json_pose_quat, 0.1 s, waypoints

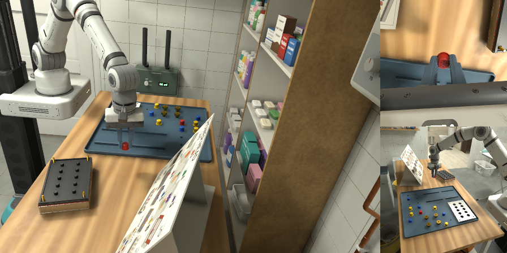R 481 -454 99, 0 0 -100, -97 -25 0, 19. Base. Camera 643 -1196 614, 4 86 -50, 99 1 10
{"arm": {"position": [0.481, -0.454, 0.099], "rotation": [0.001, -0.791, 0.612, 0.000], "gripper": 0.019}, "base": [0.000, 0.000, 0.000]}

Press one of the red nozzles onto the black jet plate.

{"arm": {"position": [0.440, -0.491, 0.101], "rotation": [0.002, -0.788, 0.616, -0.002], "gripper": 0.010}, "base": [0.000, 0.000, -0.001]}
